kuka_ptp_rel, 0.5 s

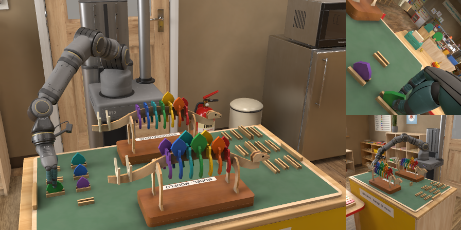R joints 29 58 -12 67 58 35 -75, 580 -289 50, 0 0 -100, 100 -1 0, 0, tips 13 30 105, 14 48 106, 5 37 62. Torso joints 498. Base. Camera 1560 -263 653, -87 30 -39, 32 95 0

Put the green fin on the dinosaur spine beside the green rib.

PTP_REL {A1 0.07, A2 0.03, A3 0.11, A4 0.10, A5 0.06, A6 -0.12, A7 -0.17}
SET_thumb({thumb_x 0.0, thumb_y 7.5, thumb_z -2.5})
SET_index({index_x 0.7, index_y -6.4, index_z -2.3})
SET_middle({middle_x 0.3, middle_y 0.0, middle_z -2.7})
